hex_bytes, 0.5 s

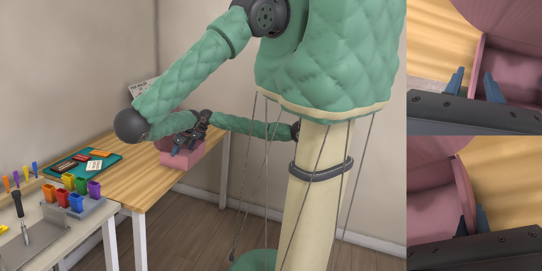R -41 776 1644, -36 92 15, 40 1 92, 10. L -114 702 1419, -37 91 16, 40 0 92, 40. Base. Camera 798, 1 39 92, 100 -3 0

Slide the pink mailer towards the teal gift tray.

9B564E8C07EB80981FEC59D84426D06BA7B2B9B868800800800
